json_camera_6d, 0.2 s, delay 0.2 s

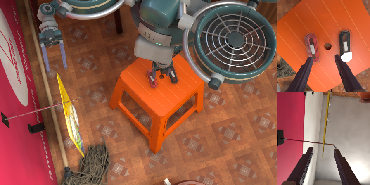R -298 -93 1339, 24 92 -30, 97 -22 12, 50. L 99 -80 1676, -2 36 93, 97 -20 10, 53. Camera 2045, 2 -36 -93
{"right": {"position": [-0.298, -0.093, 1.339], "rotation": [-0.049, 0.324, 0.945, 0.969, -0.216, 0.124], "gripper": 0.050}, "left": {"position": [0.099, -0.080, 1.676], "rotation": [-0.226, -0.911, 0.346, 0.974, -0.203, 0.101], "gripper": 0.053}}

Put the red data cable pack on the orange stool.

{"right": {"position": [-0.304, -0.117, 1.347], "rotation": [-0.048, 0.326, 0.944, 0.968, -0.218, 0.124], "gripper": 0.050}, "left": {"position": [0.117, -0.079, 1.670], "rotation": [-0.226, -0.910, 0.348, 0.974, -0.205, 0.097], "gripper": 0.053}}
